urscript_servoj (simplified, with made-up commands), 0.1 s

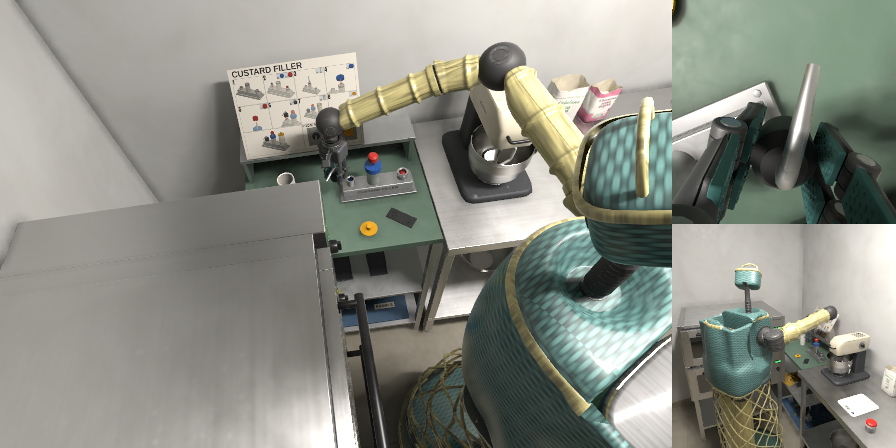R joints 103 17 60 81 108 67 -56, 842 11 122, 0 0 -100, 92 39 0, 39. Torso joints 778. Base. Camera 18 475 1213, 49 -26 -83, -57 -82 -8
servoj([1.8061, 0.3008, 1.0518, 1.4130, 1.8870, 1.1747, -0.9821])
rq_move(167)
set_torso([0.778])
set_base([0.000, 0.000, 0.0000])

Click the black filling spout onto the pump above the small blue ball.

servoj([1.8002, 0.3470, 1.0779, 1.4257, 1.8617, 1.2032, -1.3286])
rq_move(188)
set_base([0.000, 0.000, -0.0003])
